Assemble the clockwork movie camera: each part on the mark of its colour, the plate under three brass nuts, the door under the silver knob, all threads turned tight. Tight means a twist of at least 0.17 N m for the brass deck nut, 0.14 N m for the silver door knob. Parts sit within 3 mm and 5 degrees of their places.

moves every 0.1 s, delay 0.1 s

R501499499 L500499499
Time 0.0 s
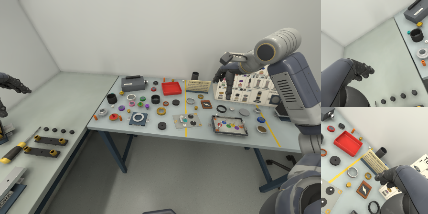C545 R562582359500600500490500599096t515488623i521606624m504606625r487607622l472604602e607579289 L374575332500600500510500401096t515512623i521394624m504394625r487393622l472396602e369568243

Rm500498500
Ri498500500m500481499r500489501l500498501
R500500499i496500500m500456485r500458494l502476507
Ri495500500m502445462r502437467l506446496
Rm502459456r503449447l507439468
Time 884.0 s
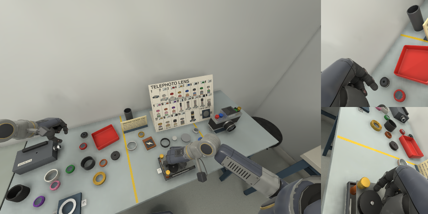C545 R513659309500600501401500513038t515510624i515583625m506544573r490540564l479539557e601613261 L386628331500600500493500400016t515475625i515432626m506457574r490460566l478461559e371578228

R500494499t501504500i501496500
R501488499t501510500i501490500m500500498r500500499l500501500
R501484499t500501500i500499500m500499500r500500499
R501484499t500499500i500501500m500500501r500500501l500500501
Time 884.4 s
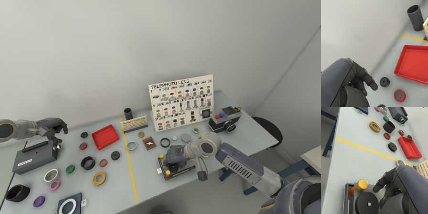C545 R513655308500600501401500513029t516516624i515577625m506544573r490540565l479539558e601612262 L386628331500600500493500400016t515475625i515432626m506457574r490460566l478461559e371578228

R501491499r500500501l500500501
Rt500499500
hold
hold
R508492502500504500500 L511507498t500505500i500495500
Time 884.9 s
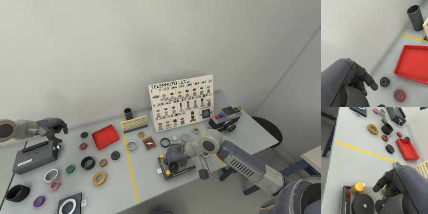C545 R513653308500600501401500513034t515513624i515580625m506544574r490540566l479539559e601612263 L387628331500600500493500400016t515475625i515432626m506457574r490460566l478461559e371578228

R519483505500508500500 L523517498t500513500i500486500e501506502
R533479510500513500500 L535526498501501500500t500519500i500480500
R543479513500518500500 L544533498500502500500
R548480515500520500500 L548536497500502500500
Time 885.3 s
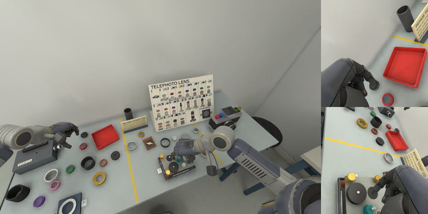C545 R526644313500600500405500532034t515513624i515580625m506544575r490540566l479539559e606608254 L400639331500600500492500400042t515492625i515413626m506456574r490460566l478461559e373585230

R549483515500521500500 L548536497500502500500
R548484515500521500500 L548537498500502500500
R548485515500521500500 L547536498500502500500
R549486516500521500500 L543533497e518530512
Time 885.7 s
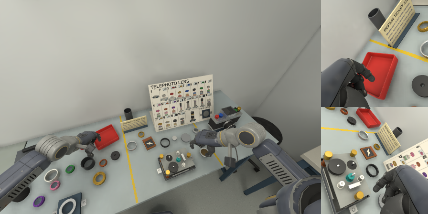C545 R548637320500600501420499560034t515513624i515580625m506544575r490540566l479539559e609605242 L421655330501600500489500401046t515495625i515411626m506456574r490460566l478461559e379599235

R549486515500521500500 L537530497501501501500
R549487515500521499500e505490491 L530523498501502501500
R548487516500521499500e507490494 L522516499
R548487516500521500500e505491497 L511509499
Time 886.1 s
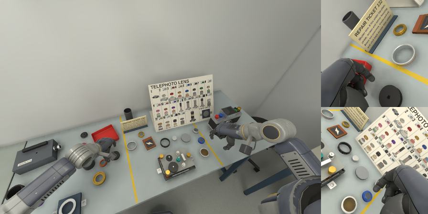C545 R567632326500600500441500580034t515513624i515580625m506544575r490540566l479539559e610602237 L434665329500600500487500401046t515495625i515411626m506456574r490460566l478461559e384607238

R548487515500521500500e504492499
R548487515500521499500e505491501
R547488515500520499500e506491504
R544489514500519500500e506491505
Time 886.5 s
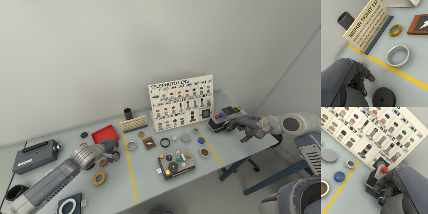C545 R591626334500600500473500596034t515513624i515580625m506544575r490540566l479539559e613598237 L436667329500600500487500401046t515495625i515411626m506456574r490460566l478461559e386610239

R539490512501517500500e505492505
R531492510501513499500e505493505
R522494507500510499500
R512496503
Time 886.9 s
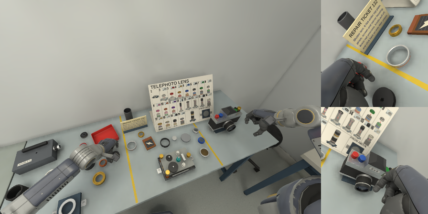C545 R605622339500600500494500600034t515513624i515580625m506544575r490540566l479539559e615594239 L435666329500600500487500401046t515495625i515411626m506456574r490460566l478461559e386610239

hold
hold
hold
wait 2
R498500498 L499500499
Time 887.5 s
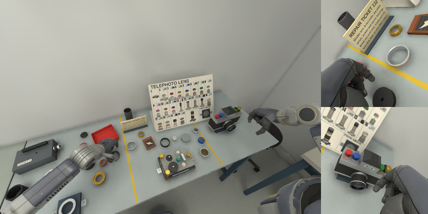C545 R606622339500600500495500600034t515513624i515580625m506544575r490540566l479539559e615594239 L435666329500600500487500401046t515495625i515411626m506456574r490460566l478461559e386610239

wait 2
R499499499 L499500499
hold
L499501499t500497500i500504500
L499510499
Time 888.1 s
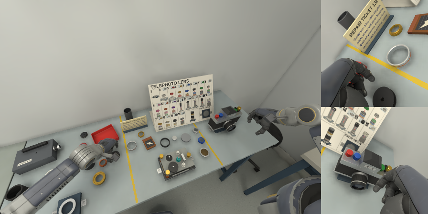C545 R606622339500600500495500600034t515513624i515580625m506544575r490540566l479539559e615594239 L435667329500600500487500401046t515495625i515411626m506456574r490460566l478461559e386610239

L499518500t500497500i500504500
L499513500t500497500i500505500
Lt500497500
Li500505500
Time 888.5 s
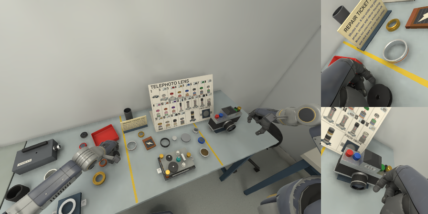C545 R606622339500600500495500600034t515513624i515580625m506544575r490540566l479539559e615594239 L435672329500600500487500401041t515492625i515416626m506456574r490460566l478461559e387611238

Lt500497500i500505500
Lt500497500
Lt500497500i500505500
Lt500496500i500505500
Li500505500
Lt500496500i500505500
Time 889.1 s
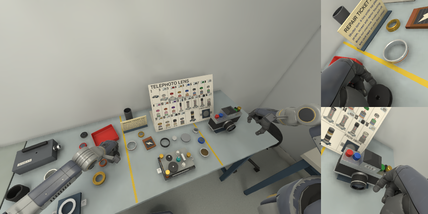C545 R606622339500600500495500600034t515513624i515580625m506544575r490540566l479539559e615594239 L435672329500600501487500401035t515489625i515422626m506456574r490460566l478461559e387611238

Lt500496500i500505500
Lt500496500i500506500
Lt500495500i500506500
Lt500495500i500506500
Lt500496499i500506499
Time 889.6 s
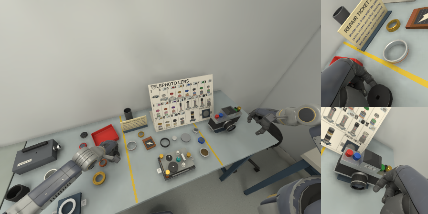C545 R606622339500600500495500600034t515513624i515580625m506544575r490540566l479539559e615594239 L435671330500600501487501401028t515484625i515426626m506457574r490460566l478461559e387611238

Lt501490498i501512497m501500498r500499498l501500498
Lt501484497i502518495m501500497r500500497
Lt501484497m500500497l501499497
Lt501482497i502517496m500500497r500500497
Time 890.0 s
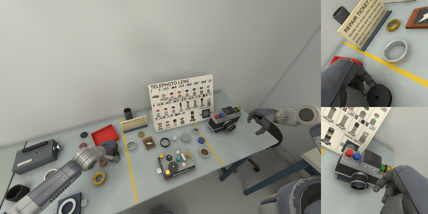C545 R606622339500600500495500600034t515513624i515580625m506544575r490540566l479539559e615594239 L435672329500600501487501401024t515482624i515430625m507457572r490460564l479461557e387611238

L500499499m500500497r500500497l500500498
L500494499m500500497r500500497l500500498
L500488499m500500497r500500497l500500498
L505479498
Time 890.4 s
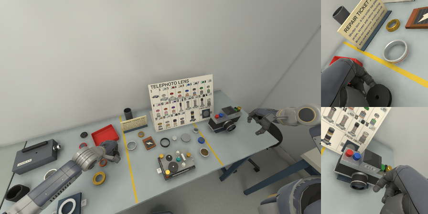C545 R606622339500600500495500600034t515513624i515580625m506544575r490540566l479539559e615594239 L435670329500600500487500401024t515482624i515430625m506457568r490460561l479460555e387611238

L513472497500501500500m500500497r500499497l500499498
L527470496500503500500e499497516
L540471495500505500500
L547476494500505500500m500499498r500499499l500499498
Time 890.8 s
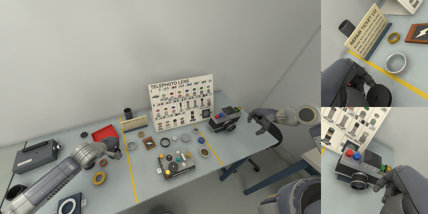C545 R606622339500600500495500600034t515513624i515580625m506544575r490540566l479539559e615594239 L442660328500600501485500401024t515482624i515430625m506456565r490459558l478459553e387610242

L551481493500505500500
L553485492500505500500e521511534
L553488492500506500500m500499499r499499499e524509536
L553491493500506499500e528509535
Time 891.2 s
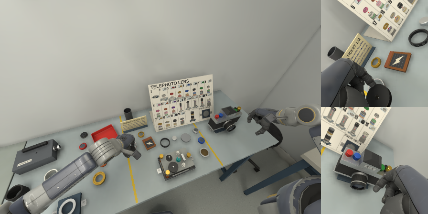C545 R606622339500600500495500600034t515513624i515580625m506544575r490540566l479539559e615594239 L464651326500600500477500403025t515482624i515430625m506456563r490458557l478458551e394614255

L553494493500505499500e531507534
L553496492500505500500e534505534
L553498492500506500500e536503532
L549502493500506500500e534502527
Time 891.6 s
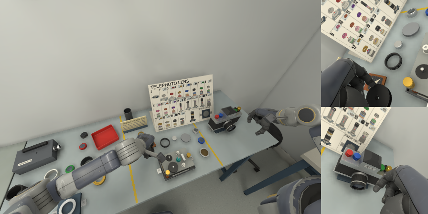C545 R606622339500600500495500600034t515513624i515580625m506544575r490540566l479539559e615594239 L490648322500600500468500405025t515482624i515430625m506455563r490458556l478458551e411617274

L543506493500505499500e530500521
L531509494501503499500
L519511496501502499500
L508507498
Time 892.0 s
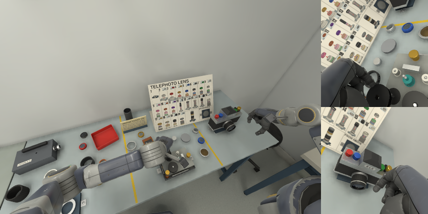C545 R605622339500600500495500600034t515513624i515580625m506544575r490540566l479539559e614594239 L507651320500600500462500407025t515482624i515430625m506455563r490458556l478458551e421618280

L501502499
hold
hold
hold
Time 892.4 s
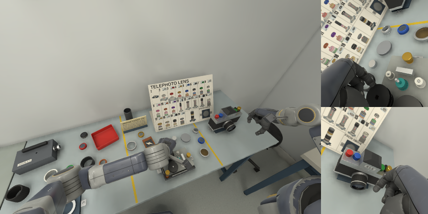C545 R606622339500600500495500600034t515513624i515580625m506544575r490540566l479539559e615594239 L508653320500600500462500408025t515482624i515430625m506455563r490458556l478458551e422618280

L499502499500500497500
L498504500500500494500
L498505500500500493500
L498505500
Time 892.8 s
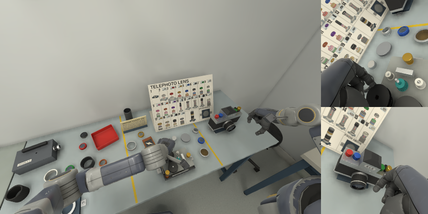C545 R606622339500600500495500600034t515513624i515580625m506544575r490540566l479539559e615594239 L508654320507600500462503408025t515482624i515430625m506455563r490458556l478458551e419620276

L499505500
L499505499
R499500499500501500500 L500505499
L499505499
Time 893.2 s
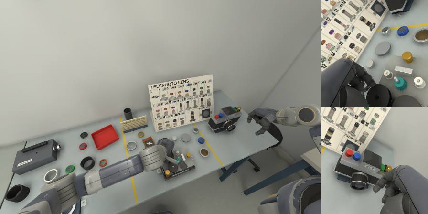C545 R606622339500600500495500600034t515513624i515580625m506544575r490540566l479539559e614594239 L508657321508600500462503408025t515482624i515430625m506455563r490458556l478458551e419621274

L499505499
L499505499
L499504499
L499502499
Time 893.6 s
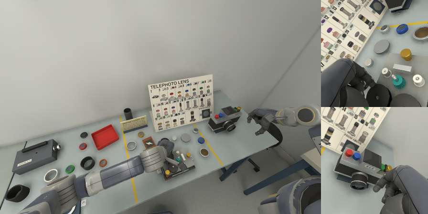C545 R605622339500600500495500600034t515513624i515580625m506544575r490540566l479539559e615594239 L508659321508600500462503408025t515482624i515430625m506455563r490458556l478458551e419622273

hold
hold
L499500499
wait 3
L499499499
hold
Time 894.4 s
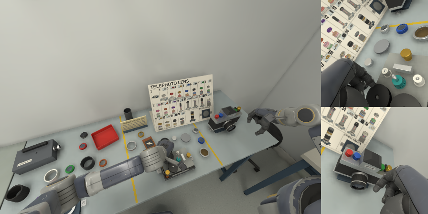C545 R605622339500600500495500600034t515513624i515580625m506544575r490540566l479539559e615594239 L508659321508600500462503408025t515482624i515430625m506455563r490458556l478458551e419622273

hold
hold
Lt501487498i502512497r500499500
L499501499t500496499i500504499
Lt500501500i500499500r500501500
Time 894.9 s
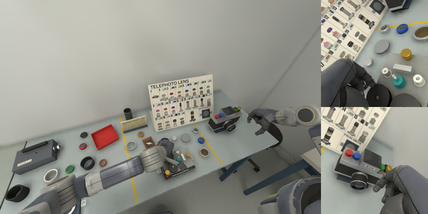C545 R605622339500600500495500600034t515513624i515580625m506544575r490540566l479539559e615594239 L508659321508600500462503408025t515482624i515430625m506455563r490457556l478458551e419622273

L499502498t500502500i500498500r500501500
Lt500503500i500497500
Lt500505500i500497500
Lt500508500i500492500m500501505r500500503l500502504
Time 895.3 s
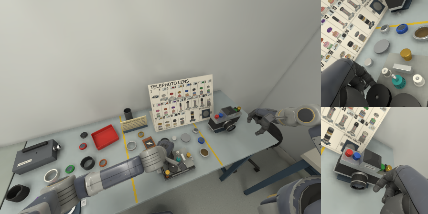C545 R605622339500600500495500600034t515513624i515580625m506544575r490540566l479539559e615594239 L508659321508600500462503408029t514484624i515426625m506455563r490458556l478458551e419622273

Lt501508500m500502507r500501504l500501503
Lt501508501i500495500m500501508r500501507l501502506
Lt501507501i500499500m500500506
Lt501506501m500500505r500501504l500500503
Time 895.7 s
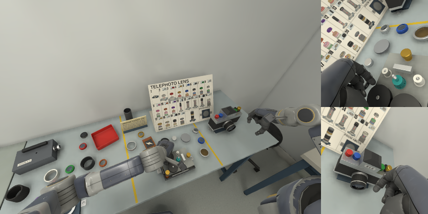C545 R605622339500600500495500600034t515513624i515580625m506544575r490540566l479539559e614594239 L508659321508600500462503408036t515489624i515419625m506456571r490459563l479461556e419622273

L499501498r500500502l500500502
L499500498t501505500r500500502l500500502
L500496498l501501502
L500490499t500502500
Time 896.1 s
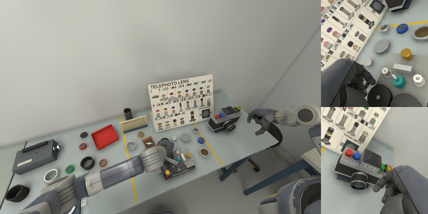C545 R605622339500600500495500600034t515513624i515580625m506544575r490540566l479539559e615594239 L508658320508600500462503408041t516493625i515419625m506457574r490460565l478461559e419622273

L499485499t499496500
L499484499t499494500
L499489499t500494500
hold
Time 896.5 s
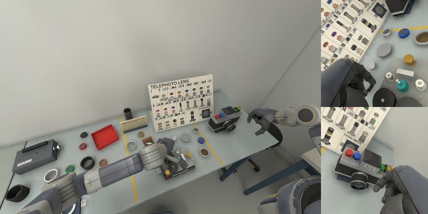C545 R605622339500600500495500600034t515513624i515580625m506544575r490540566l479539559e615594239 L508653321508600500462503408036t515489625i515419625m506457574r490460566l479461559e419620275

L499499499
hold
L499497499
L499485499
L499474499e501491513
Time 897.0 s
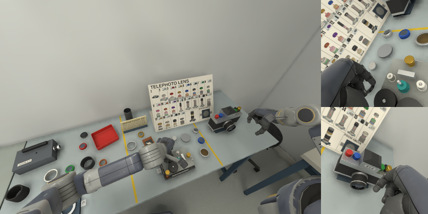C545 R605622339500600500495500600034t515513624i515580625m506544575r490540566l479539559e615594239 L508651320508600500462503408035t515487625i515419625m506457574r490460566l479461559e420620276

L500481499e501492511
Le500497504
L499499498
hold
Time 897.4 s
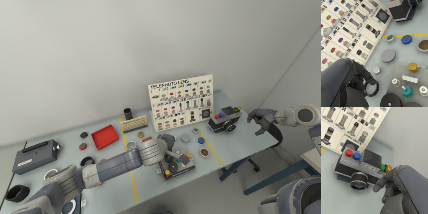C545 R605623339500600500495500600034t515513624i515580625m506544575r490540566l479539559e614594239 L508645320508600500462503408035t515487625i515419625m506457574r490460566l479461559e420618279

hold
Lt500502500i501496501m500500504r500500501
Lt500510501i502489502m499497521r500503512l500501504
Lt500519500i504484501m498475542r498488541l501499526
Lt500521498i505481498m498451544r495457554l497476546
Lt500515497i504486497m499443528r497432540l492441539
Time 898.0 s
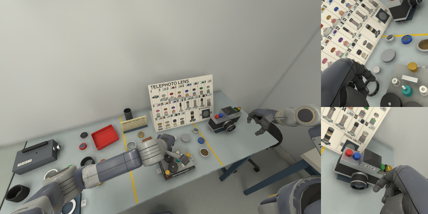C545 R605623339500600500495500600034t515513624i515580625m506544575r490540566l479539559e614594239 L508645320508600500462503408052t515497626i517408627m505453597r490462582l480463567e420618279

Lm500466510r499445515l492440518
Lm500482500r502477500l495459497
Lt500501500m500492499r501492498l500486495
Ll501493496
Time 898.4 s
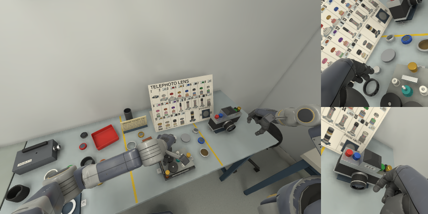C545 R605623339500600500495500600034t515513624i515580625m506544575r490540566l479539559e614594239 L508645320508600500462503408096t515512623i521394624m504398626r487398623l471400605e420618279

Ll501497498
L492500500500499500500t500485501i500508501m500510500r500508500l501507503
L480500501500498500500t500483501i500512501m500513500r500512500l500510505
L465500502500496500500t500485501i500513501m500513501r500511500l500511505
